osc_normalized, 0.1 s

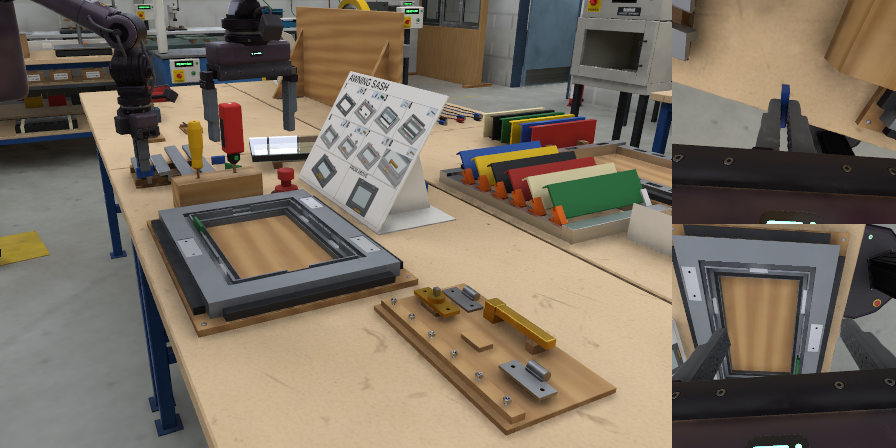R 376 -244 267, 0 0 -100, -96 26 0, 110. L 477 253 94, 0 0 -100, -14 -99 0, 6. Base. Camera -175 -889 452, 70 61 -37, 66 -75 0

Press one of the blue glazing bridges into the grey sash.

[0.000, 0.000, 0.000, 0.000, 0.000, 0.000, -1.00, -0.028, -0.060, 0.103, 0.003, 0.000, -0.030, 0.99, 0.000, 0.000, 0.000]
